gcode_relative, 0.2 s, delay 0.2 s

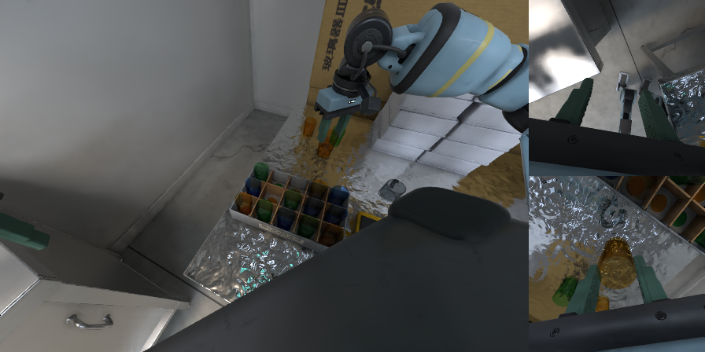R 466 -352 175, 2 0 -100, 5 100 0, 42. L 419 257 221, -1 1 -100, 2 -100 -1, 57. Base. Head -26 52. Camera 204 -33 475, 56 -27 -79, -43 -90 0

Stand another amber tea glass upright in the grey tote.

T1 G91 G1 X-11.7 Y33.6 Z-5.0 A0.0 B0.0 C0.0 S33.3
